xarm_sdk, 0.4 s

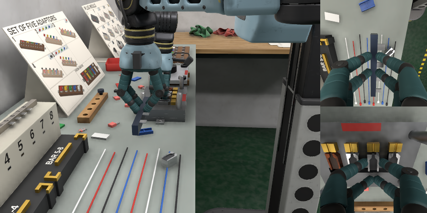R 350 68 54, 9 0 -100, 0 100 0, 15, tips 19 -16 131, 19 15 131, -19 7 128, -19 -7 128. L 355 349 135, 0 0 -100, -100 1 0, 5, tips 18 11 130, 19 -10 130, -19 -10 130, -19 11 130. Base. Camera 250 968 392, 10 -92 -39, -99 -10 -2
right.set_servo_cartesian([350.0, 67.6, 53.6, 180.0, 4.9, -179.9])
right.set_gripper_position(113)
right.move_thumb(19.0, -15.8, 130.7)
right.move_index(18.6, 15.3, 130.9)
right.move_middle(-18.6, 6.6, 127.9)
right.move_ring(-18.6, -6.5, 127.8)
left.set_servo_cartesian([354.8, 348.8, 135.3, -179.9, -0.1, -90.4])
left.set_gripper_position(38)
left.move_thumb(18.0, 10.9, 130.3)
left.move_index(18.6, -10.4, 130.1)
left.move_middle(-18.6, -10.5, 130.1)
left.move_ring(-18.6, 10.6, 130.2)
base.move(0.0, 0.0, 0.0)

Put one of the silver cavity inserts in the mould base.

right.set_servo_cartesian([350.5, 67.4, 53.0, 180.0, 5.1, -179.9])
right.set_gripper_position(148)
right.move_thumb(19.0, -18.0, 130.7)
right.move_index(18.6, 17.3, 130.9)
right.move_middle(-18.6, 8.8, 128.1)
right.move_ring(-18.6, -8.7, 128.0)
left.set_servo_cartesian([355.0, 348.7, 136.3, -179.9, 0.0, -90.4])
left.set_gripper_position(0)
left.move_thumb(17.8, -12.2, 118.2)
left.move_index(19.6, 26.6, 102.1)
left.move_middle(-17.6, 27.6, 100.1)
left.move_ring(-17.6, -27.3, 100.2)
